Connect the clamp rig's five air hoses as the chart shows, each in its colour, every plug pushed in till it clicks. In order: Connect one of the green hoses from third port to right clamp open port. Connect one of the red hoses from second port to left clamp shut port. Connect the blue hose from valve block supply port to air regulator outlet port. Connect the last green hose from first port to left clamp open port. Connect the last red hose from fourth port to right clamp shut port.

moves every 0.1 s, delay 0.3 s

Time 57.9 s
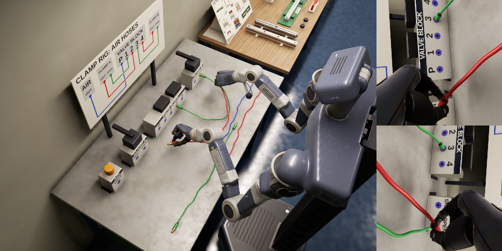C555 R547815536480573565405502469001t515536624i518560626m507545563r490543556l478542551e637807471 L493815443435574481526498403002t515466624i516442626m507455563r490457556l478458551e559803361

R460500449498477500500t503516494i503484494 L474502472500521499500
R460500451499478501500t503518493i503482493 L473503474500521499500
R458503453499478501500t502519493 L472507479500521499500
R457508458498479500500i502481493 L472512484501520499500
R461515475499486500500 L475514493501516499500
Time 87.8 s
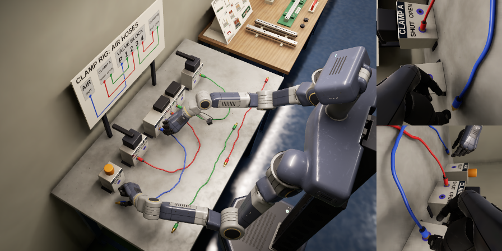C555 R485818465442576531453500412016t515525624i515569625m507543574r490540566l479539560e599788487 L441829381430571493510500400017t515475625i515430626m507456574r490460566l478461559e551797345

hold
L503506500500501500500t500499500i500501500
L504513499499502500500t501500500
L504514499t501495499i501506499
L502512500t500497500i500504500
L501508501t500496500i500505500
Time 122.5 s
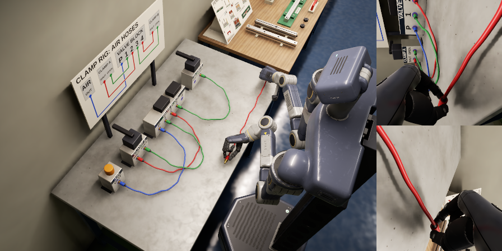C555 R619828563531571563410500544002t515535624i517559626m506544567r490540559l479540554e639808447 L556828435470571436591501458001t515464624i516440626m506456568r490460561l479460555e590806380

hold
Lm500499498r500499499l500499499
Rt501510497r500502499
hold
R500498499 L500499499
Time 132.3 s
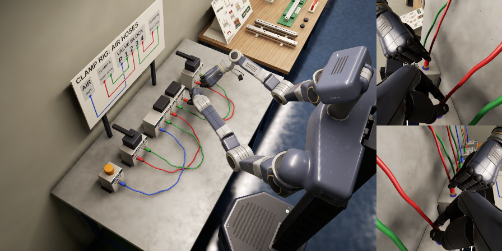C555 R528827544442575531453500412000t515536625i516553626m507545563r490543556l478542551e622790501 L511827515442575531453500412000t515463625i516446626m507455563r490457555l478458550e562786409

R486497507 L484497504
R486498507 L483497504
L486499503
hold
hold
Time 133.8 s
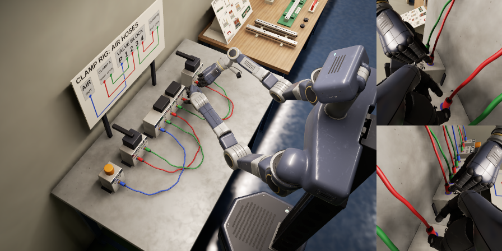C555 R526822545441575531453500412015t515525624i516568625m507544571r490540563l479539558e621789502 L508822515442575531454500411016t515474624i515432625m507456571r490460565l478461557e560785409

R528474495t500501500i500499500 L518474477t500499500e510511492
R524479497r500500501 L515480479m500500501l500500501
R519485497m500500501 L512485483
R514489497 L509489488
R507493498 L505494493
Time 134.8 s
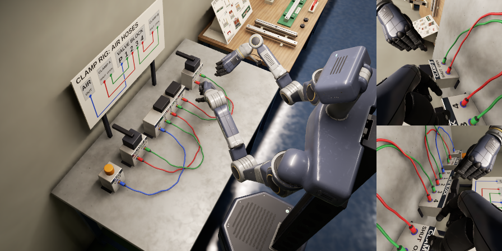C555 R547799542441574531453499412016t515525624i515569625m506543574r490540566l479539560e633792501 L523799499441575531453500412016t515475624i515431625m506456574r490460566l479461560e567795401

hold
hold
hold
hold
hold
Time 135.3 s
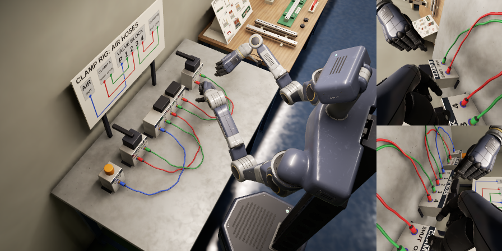C555 R547799542441574531453499412016t515525624i515569625m506543574r490540566l479539560e633792501 L523799500441575531453500412016t515475624i515431625m506456574r490460566l479461560e567795401

hold
hold
hold
hold
hold
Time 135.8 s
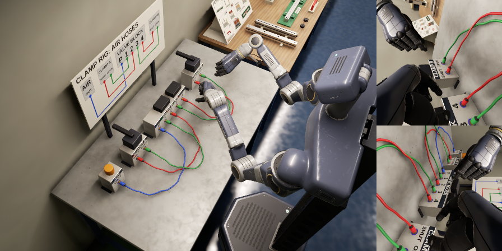C555 R547799542441574531453499412016t515525624i515569625m506543574r490540566l479539560e633792501 L523799500441575531453500412016t515475624i515431625m506456574r490460566l479461560e567795401

done
